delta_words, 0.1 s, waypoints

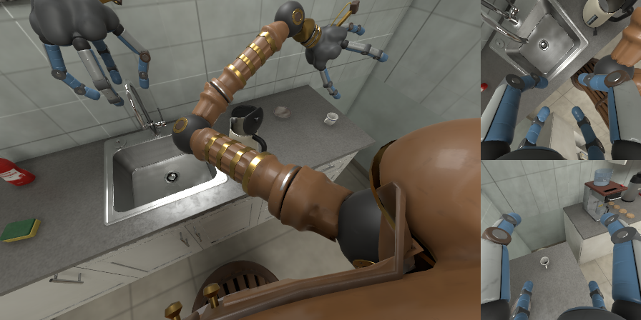R 378 310 652, 86 49 14, -28 69 -66, 195, tips 0 -110 179, 109 0 179, 0 109 179, -109 0 179. L -291 241 392, 0 100 0, 92 0 40, 88, tips 0 59 179, 48 0 179, 0 -48 179, -48 0 179. Camera 741, 0 80 60, 100 0 0

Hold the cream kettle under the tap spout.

R up 2 near 6 ccw 2 tipright 5t500500500m500500500 L right 0 tipaway 0 close 14t500491500i491500500m500509500r509500500
